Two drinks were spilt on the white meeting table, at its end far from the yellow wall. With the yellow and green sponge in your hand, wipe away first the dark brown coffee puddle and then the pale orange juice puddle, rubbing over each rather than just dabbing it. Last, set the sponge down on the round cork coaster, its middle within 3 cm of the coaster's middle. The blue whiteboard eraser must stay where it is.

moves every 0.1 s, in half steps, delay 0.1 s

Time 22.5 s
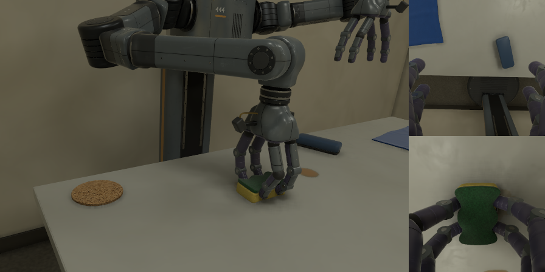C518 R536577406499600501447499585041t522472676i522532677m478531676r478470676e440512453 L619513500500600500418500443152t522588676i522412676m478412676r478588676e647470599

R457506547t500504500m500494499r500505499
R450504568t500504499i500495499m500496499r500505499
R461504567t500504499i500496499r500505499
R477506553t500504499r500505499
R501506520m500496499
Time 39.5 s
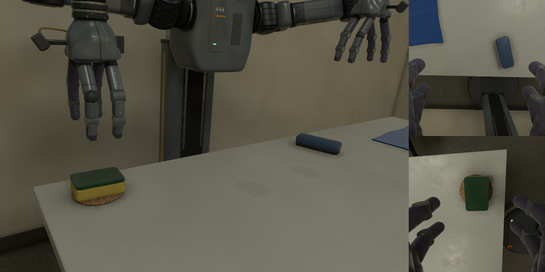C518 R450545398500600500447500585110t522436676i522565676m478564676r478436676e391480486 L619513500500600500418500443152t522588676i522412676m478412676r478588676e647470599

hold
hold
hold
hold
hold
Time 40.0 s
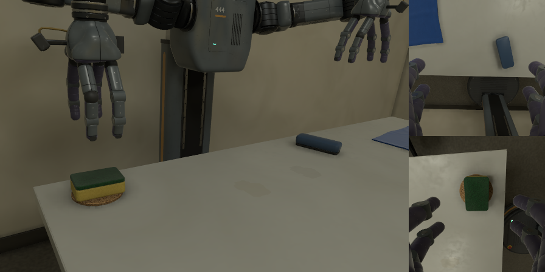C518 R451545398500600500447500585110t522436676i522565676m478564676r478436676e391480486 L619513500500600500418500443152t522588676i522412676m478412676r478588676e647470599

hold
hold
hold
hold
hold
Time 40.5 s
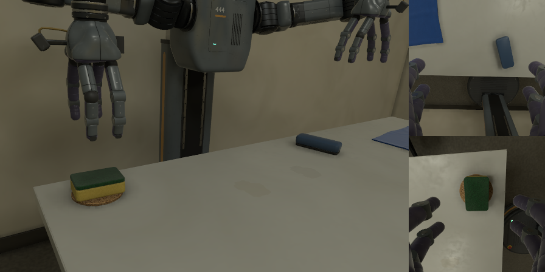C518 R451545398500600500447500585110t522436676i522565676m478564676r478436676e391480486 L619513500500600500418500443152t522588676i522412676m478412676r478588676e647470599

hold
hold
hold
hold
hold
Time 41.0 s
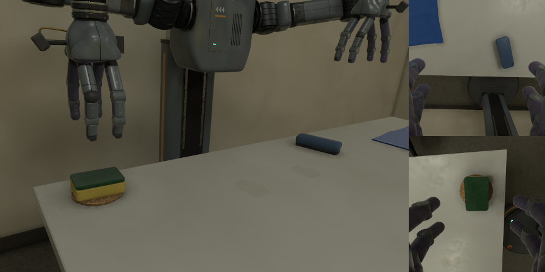C518 R451545398500600500447500585110t522436676i522565676m478564676r478436676e391480486 L619513500500600500418500443152t522588676i522412676m478412676r478588676e647470599

done
